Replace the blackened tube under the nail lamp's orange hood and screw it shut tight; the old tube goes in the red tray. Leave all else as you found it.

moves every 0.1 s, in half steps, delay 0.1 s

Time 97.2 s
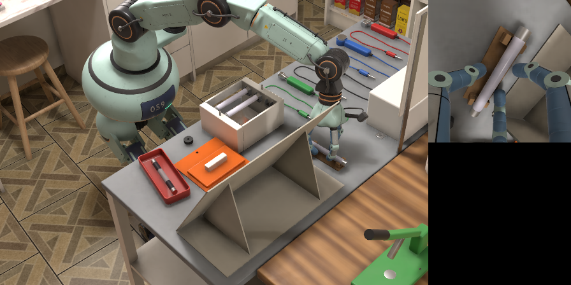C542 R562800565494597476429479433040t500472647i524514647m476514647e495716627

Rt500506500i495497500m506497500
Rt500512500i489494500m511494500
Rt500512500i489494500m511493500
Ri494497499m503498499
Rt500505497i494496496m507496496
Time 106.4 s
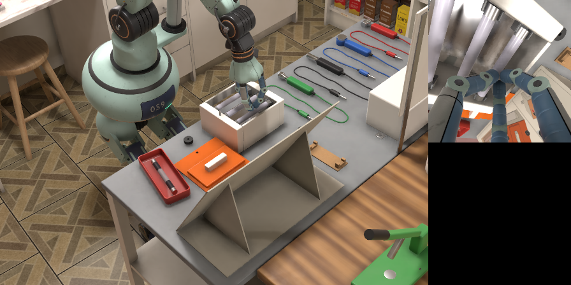C542 R513780596512599487566483427003t500491647i507504647m491505647e452667651

Rt500502499i497498498m503499498
Rt500505497i493496496m506497496
Rt500506497i492495496m506496496
hold
Rt500505498
hold
Rt500503498i496497497m504498498
Rt500494499i504502498m497502499
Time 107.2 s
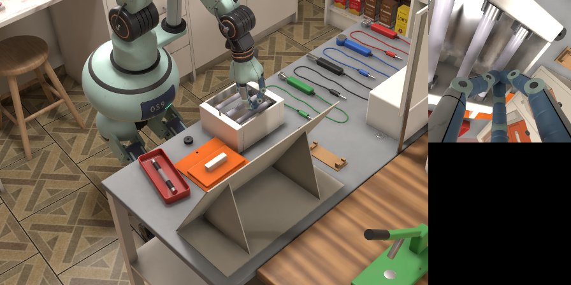C542 R513780596512599487566483427000t500493647i506504648m493504647e452667651

Rt500485500i513508499m488507500
Rt500483500i516509500m486509500
hold
Ri507504500
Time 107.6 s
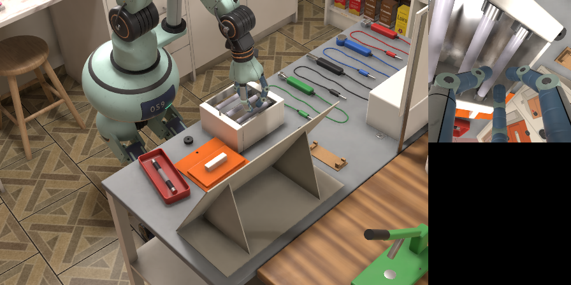C542 R513780596512599487566483427030t500476647i519511647m481511647e452667651

hold
hold
R500496500m499500500
R500492500
R500484500
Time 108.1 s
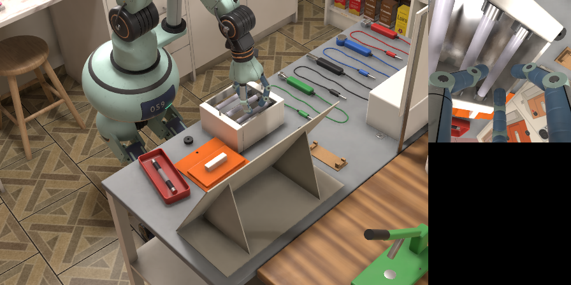C542 R513779596512599487566483427035t500475647i522513646m478513647e452667651

R500478500
R500488500
R500514500
R502526499t500505500i496497500m505497500
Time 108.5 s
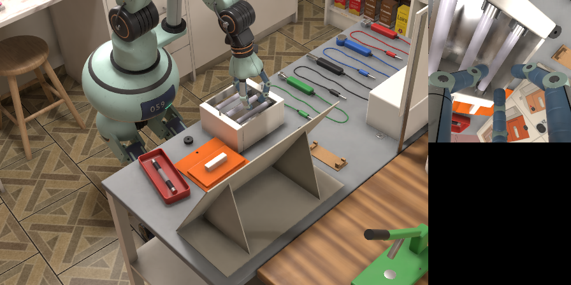C542 R513776596512598487566483427035t500475647i522513646m478513647e451667652

R502516499
Rt500506500i496497500m505497500
Rt500505500i496498500m505497500
Rt500505500i496498500m505497500
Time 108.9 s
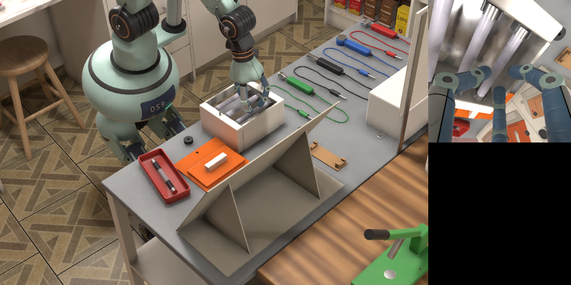C542 R513780596512599487566483427026t500480647i518510647m482510647e452667651

Rt500505500i496498500m505497500
Rt500505500i496498500m505497500
Rt500505500i496498500m505497500
Rt500505500i496497500m505497500
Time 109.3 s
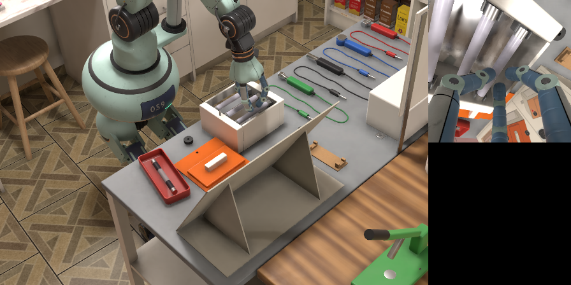C542 R513780596512599487566483427013t500487647i514508647m488507647e452667651

Rt500505500i495497500m506497500
Rt500505500i495497500m506497499
Rt500505500i495497500
Ri495497500m503498499
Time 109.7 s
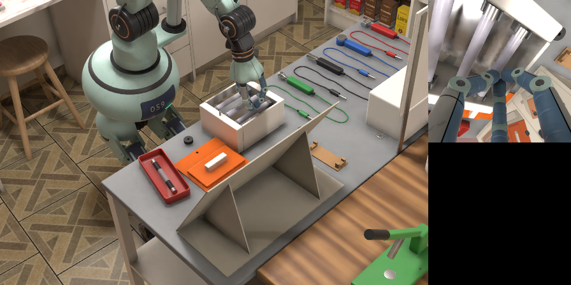C542 R513780596512599487566483427001t500492647i509505647m494504648e452667651

Rt500503498i497498498m504497498
Rt500506497i494497496m507495496
Ri494497496
Rm507495496
hold
R499504498
R499510498
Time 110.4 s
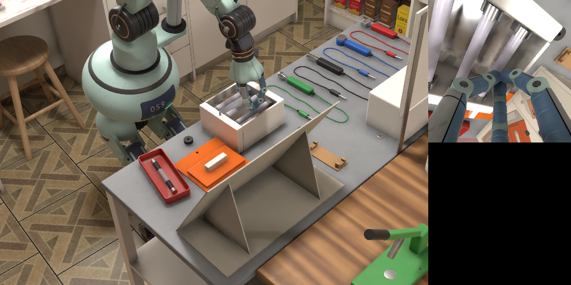C542 R513780596512598487566483427000t500494647i507504647m494504648e452667651

R500512500m506496496
R498512501
R498512501t500505497
R500512500m506496497
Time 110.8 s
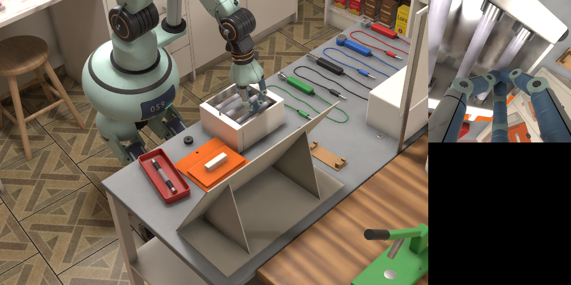C542 R513782596512598487566483427000t500494647i507504647m494505647e453668650

R500516500t500504498
R499520503t500504498
R500500500t500506497i492494496m509493495
R500500500m509492495
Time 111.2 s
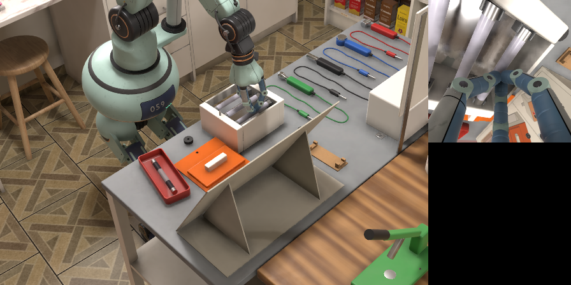C542 R513782595512598487566482427000t500494647i507506647m495506647e453668650

Rt500507497i491494495m510492494
Rt500508496i490494494m511492493
Rt500509495i489493493m512491492
Rt500510495i488492492m513490491
R498498501
R497480502t500501498i496497496m504495495
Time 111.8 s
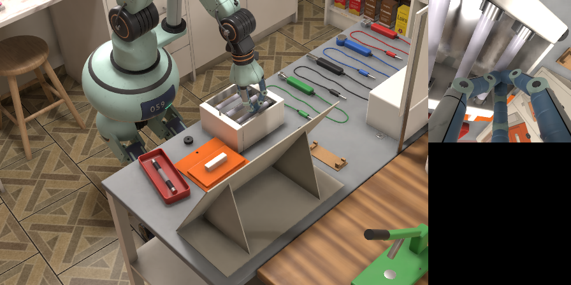C542 R513782595512598487566483427000t500495647i507504647m495505647e453668650

R493462493501500502500t500486500i509505499m490504499
R479454470505500504500t500480499i517510500m481510499
R466460448506500506500t500480500i517510501m482510500
R456478433506500506500t500488500i512507501m487507501
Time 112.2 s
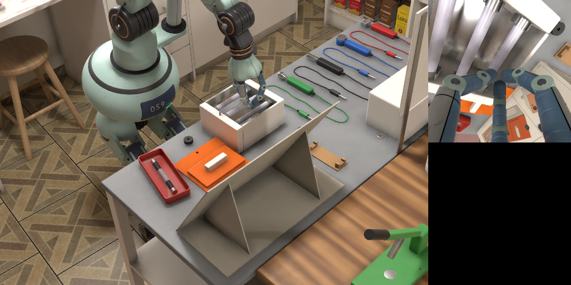C542 R510774591510599489566485426023t500479646i517509646m484509646e451667650

R448492424506500506500
R445500419506500506500
R444502420506500506500
R446508423504502507500
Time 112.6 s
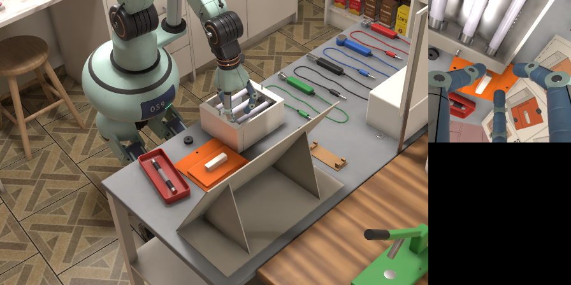C542 R499772575506600495567492426041t500471646i525514647m475514647e452671642

R451518427504502507500
R460540438505500509500
R470556455504500507500
R485552476503500505500
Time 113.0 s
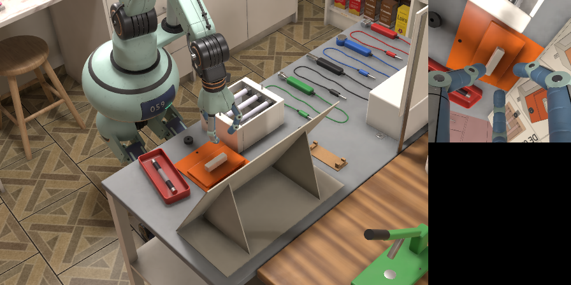C542 R490777562502600499567498425042t500471646i525514647m475514647e453676632

R495540491
R499522498
hold
hold
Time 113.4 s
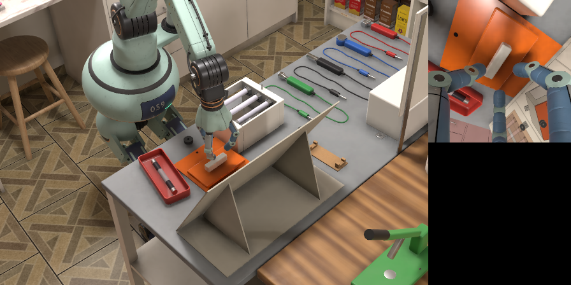C542 R487785558500600500567501425042t500471646i525514647m475514647e455680627

R501502502
R500516500503500498500
R500532500508500498500
R501544497
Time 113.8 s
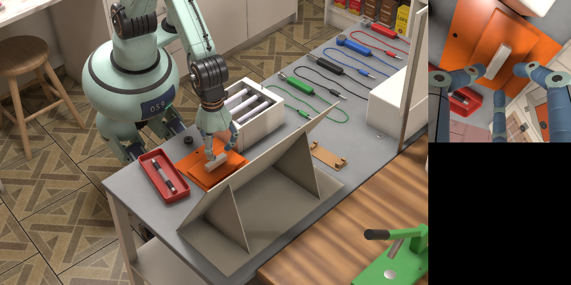C542 R487788558501600502567501425042t500471646i525514647m475514647e456682625

R502544499
R501540502
R500530500
R500516500
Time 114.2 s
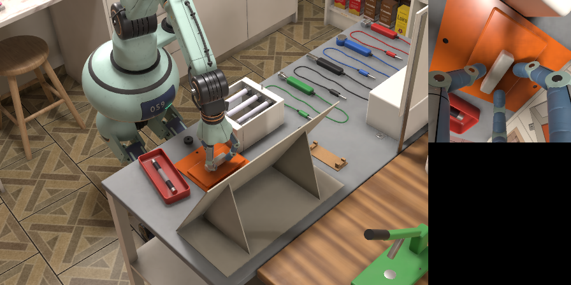C542 R488797558501600504567502425042t500471646i525514647m475514647e457685621

R500504500
hold
R500500500t500506500i495497500m505497500
Rt500512500i490494500m511494500
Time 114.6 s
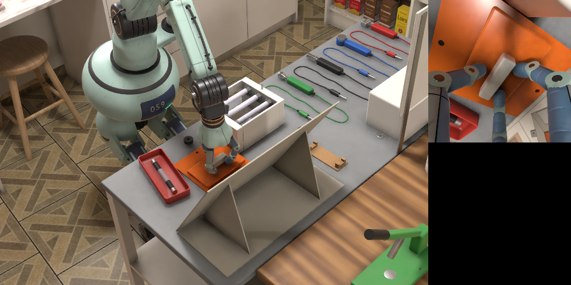C542 R488798558501600504567502425041t500471646i525514647m475514647e457685621

Rt500512500i490494500m511494500
Rt500511500i489494500m511494500
Rt500505497i494496496m506496496
Rt500513492i484489489m515489489
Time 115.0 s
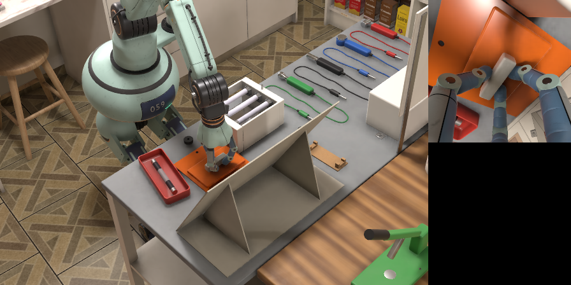C542 R487798558501600504567502425022t500480648i515511648m485510648e457685621

Rt500522486i477484481m523484480
Rt500523486i480485484m520484483
Rt500525486i485484488m516484487
Rt500524487i489483490m512483490
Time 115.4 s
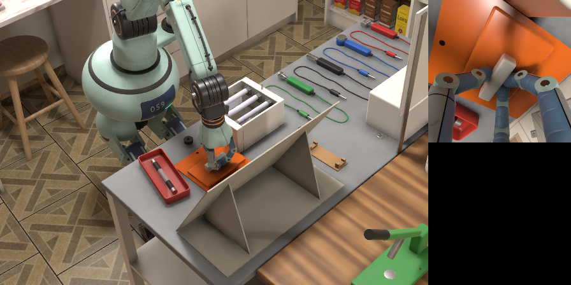C542 R488798558501600504567502425012t500481646i507509642m494509642e458686621

Rm511482490
Ri489482490
hold
Ri490482490m510481490
R497494499
R497486499t500525486i492482490m509481490
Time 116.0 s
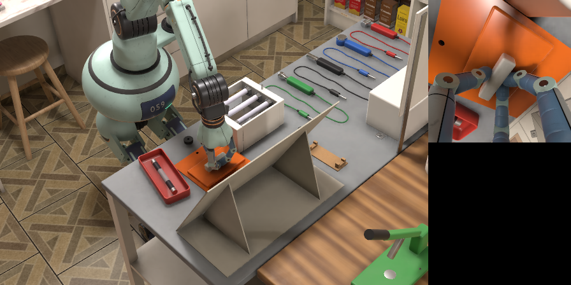C542 R488798558501600504567502425011t500480646i507508643m494508643e458686621

R497476499t500524487i483486485m517486485
R496466498
R496448498499500506500
R493428497495500510500
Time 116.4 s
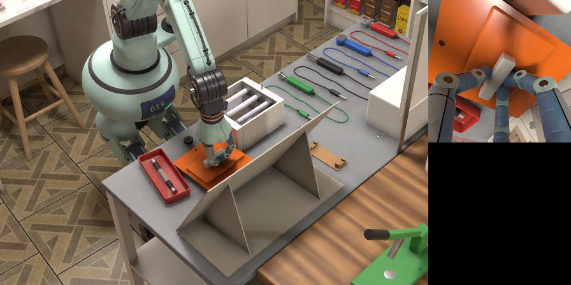C542 R487793558501600504567502425011t500481646i506509642m495509642e456684623

R486414497
R481406495499502503500
R487416506501512502500
R498432520500522500500
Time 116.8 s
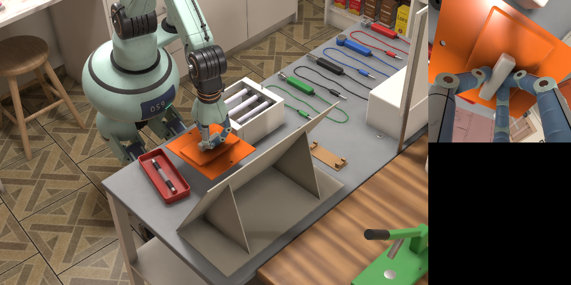C542 R484773557496600501565503424011t500481646i506509642m495509642e453677631

R510460536500538500500i484485486m515485486
R519482547500550500500
R527496552500554500500
R530500557502556499500
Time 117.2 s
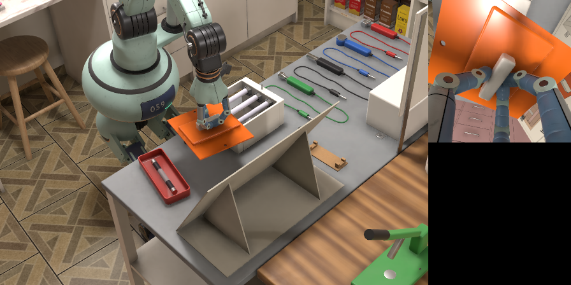C542 R486766565496600502539503408011t500481646i506509642m495509642e451672638

R529500559502558499500
R528498558502558499500
R530498557502556499500
R530498557502556499500
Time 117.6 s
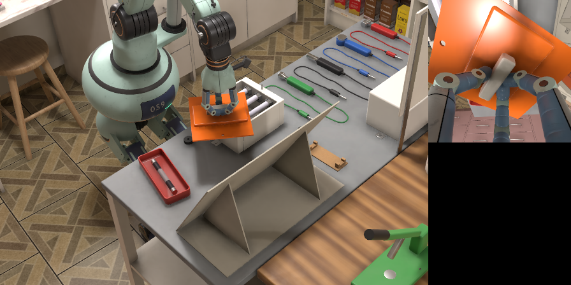C542 R492766577497600503503503400011t500481646i506509642m495509642e451670643

R528500558502556499500
R528500558502556499500
R528498558500556500500
R529498555500556500500
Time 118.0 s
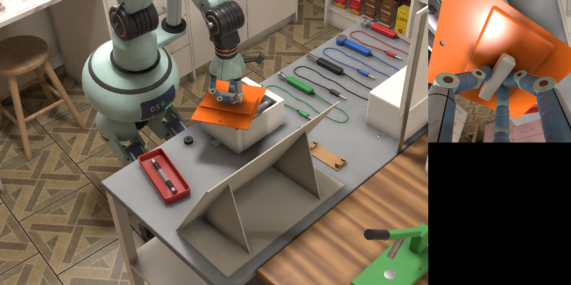C542 R499766591499600504456503410011t500481646i506509642m495509642e449667650

R526502550501552497500
R521508541501546497500
R512518528502530499500m515484486
R508524516
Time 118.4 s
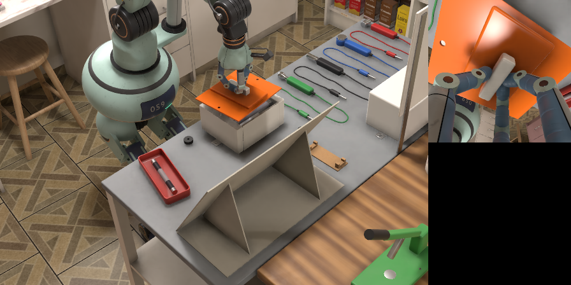C542 R504767600501600504429503429011t500481646i506509642m495509642e448665653

R504518507
R501506502500500500500
Ri485484487
hold
